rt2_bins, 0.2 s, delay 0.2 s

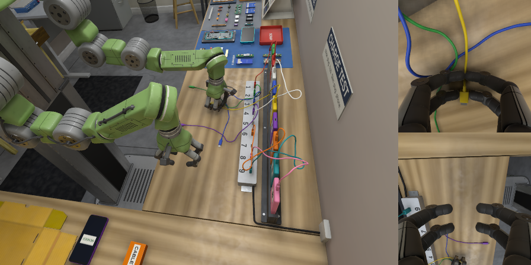R 512 -193 157, 1 0 -100, -100 1 -1, 36, tips 18 -26 130, 18 26 130, -18 26 130, -18 -26 130. L 565 190 -1, -3 2 -100, -42 -91 0, 0, tips 18 8 131, 18 -7 131, -18 -16 131, -18 15 131. Base. Camera 706 -532 756, -21 59 -78, 98 17 -14

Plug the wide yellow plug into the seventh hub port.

0 128 128 128 128 128 128 181 128 128 128 128 128 128 128 128 128 128 128 128 128 128 128 128 128 128 255 128 116 118 128 144 112 128 146 113 128 111 114 128 128 128
